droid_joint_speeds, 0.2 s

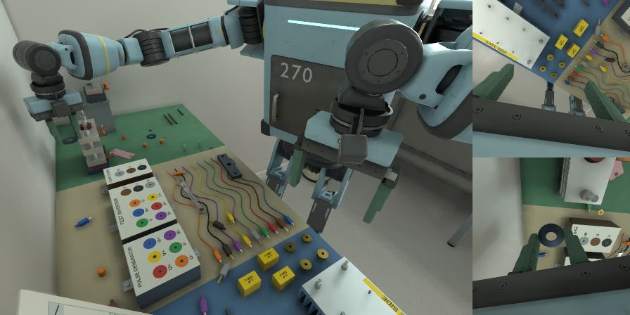R joints 74 51 -54 63 69 -95 98, 536 -490 173, 0 0 -100, -100 4 0, 38. L joints 95 44 -78 117 -90 99 -107, 393 180 268, 0 0 -100, 0 -100 0, 110. Torso joints 506. Base. Camera 717 234 529, -66 -50 -56, -62 78 4

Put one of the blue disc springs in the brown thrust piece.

[0.06, 0.30, 0.16, 0.13, 0.07, -0.22, 0.25, 0.75, 0.00, 0.00, 0.00, 0.00, 0.00, 0.00, 0.00, 0.00, 0.000, 0.000, 0.000, 0.00]
